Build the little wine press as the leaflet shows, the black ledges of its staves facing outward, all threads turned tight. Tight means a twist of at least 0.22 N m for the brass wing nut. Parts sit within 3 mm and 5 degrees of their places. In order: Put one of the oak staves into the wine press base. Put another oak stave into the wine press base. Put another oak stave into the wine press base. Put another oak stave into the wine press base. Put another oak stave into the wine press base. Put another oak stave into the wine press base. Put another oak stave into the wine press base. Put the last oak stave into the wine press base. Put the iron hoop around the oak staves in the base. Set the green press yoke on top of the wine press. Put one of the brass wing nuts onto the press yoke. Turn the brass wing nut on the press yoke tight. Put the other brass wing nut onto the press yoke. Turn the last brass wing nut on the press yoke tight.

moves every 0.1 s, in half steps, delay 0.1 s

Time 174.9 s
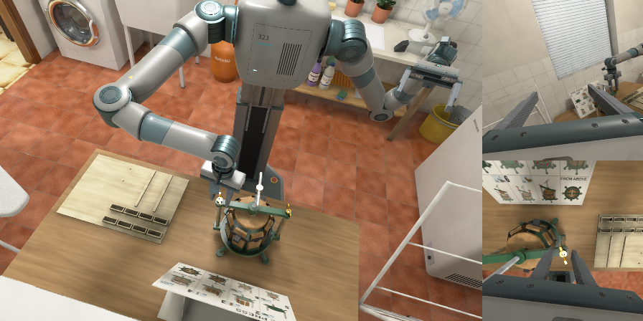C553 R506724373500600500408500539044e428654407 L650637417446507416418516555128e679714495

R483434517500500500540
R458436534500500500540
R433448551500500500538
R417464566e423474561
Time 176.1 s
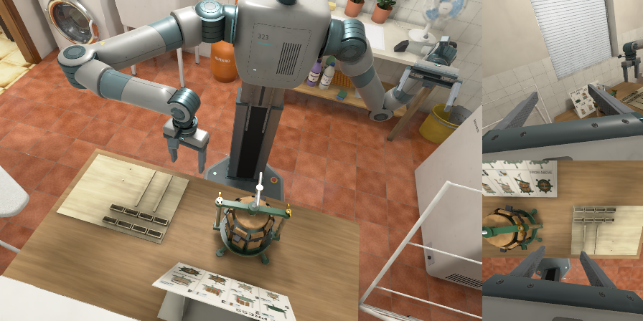C553 R477708396500600499408500539090e400644433 L649637417446507416418516555128e679714495

hold
hold
hold
hold
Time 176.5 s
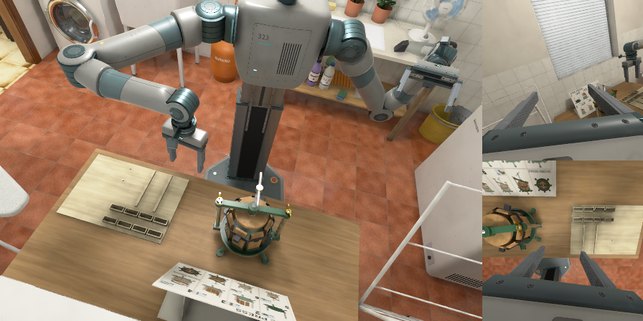C553 R476708396500600500408500539090e399644433 L649637417446507416418516555128e679714495

hold
hold
hold
hold
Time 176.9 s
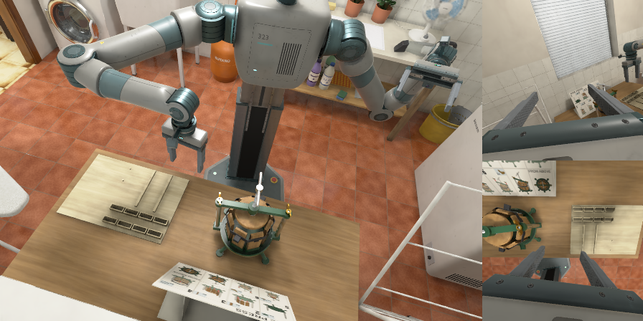C553 R476708396500600500408500539090e399644433 L649637417446507416418516555128e679714495

hold
hold
hold
hold
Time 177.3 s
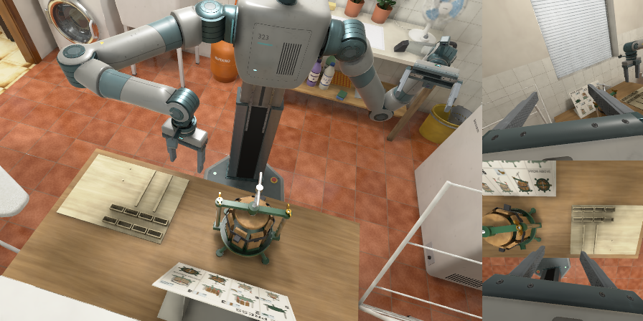C553 R476708396500600500408500539090e399644433 L649637417446507416418516555128e679714495

done
